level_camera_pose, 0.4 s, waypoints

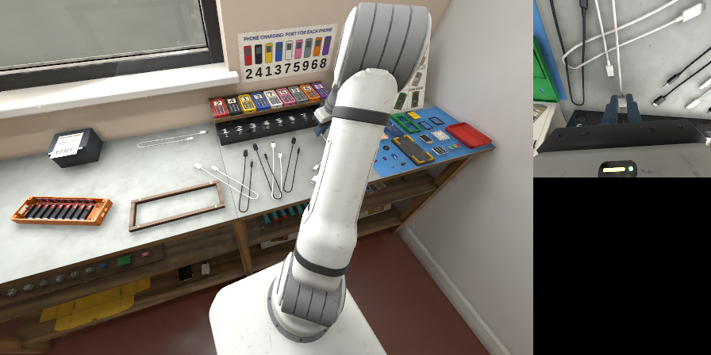R 206 523 664, -13 96 23, -87 1 -50, 15. Base. Camera 572, 0 77 64, 100 0 0
R551631416487596523413501450015 B500500500

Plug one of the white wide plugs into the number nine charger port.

R567628427492597525405500468000
